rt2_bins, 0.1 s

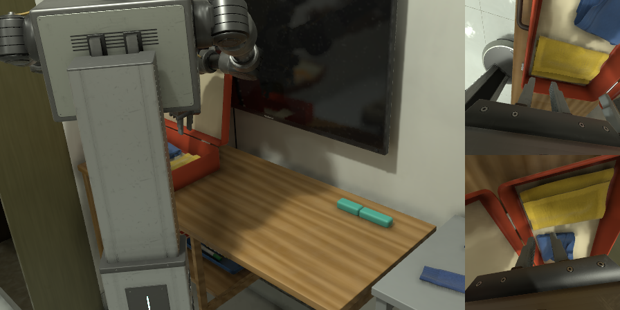R 595 -95 927, 22 11 -97, -65 76 -6, 30. L 492 42 929, -8 -17 -98, 67 -74 8, 30. Base. Camera -1280 -216 1727, 90 -2 -44, -6 -100 -7

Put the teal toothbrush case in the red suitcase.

0 128 129 128 128 128 128 185 128 129 128 128 128 128 186 112 128 136
